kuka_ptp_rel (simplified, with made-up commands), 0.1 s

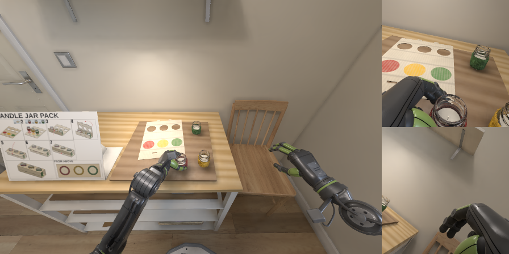R joints 75 99 -108 133 -72 -28 145, 421 -300 143, 71 27 -65, 61 23 76, 47, tips 15 16 124, 24 77 125, 6 77 125, -10 41 66, -21 39 59. L joints 3 12 -24 131 -3 -74 76, 448 69 49, 36 -61 -71, -86 -51 -1, 50, tips 15 -12 124, 24 -77 125, 6 -78 125, -10 -42 57, -22 -41 51. Torso joints 343. Base. Head 3 40. Camera 105 3 542, 77 5 -64, 6 -100 0

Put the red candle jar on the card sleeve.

L: PTP_REL {A1 1.21, A2 -0.09, A3 0.74, A4 0.67, A5 0.86, A6 -1.85, A7 -0.38}
L: GRIP(34.9)
L: SET_ring({ring_x -0.9, ring_y -0.7, ring_z -0.7})
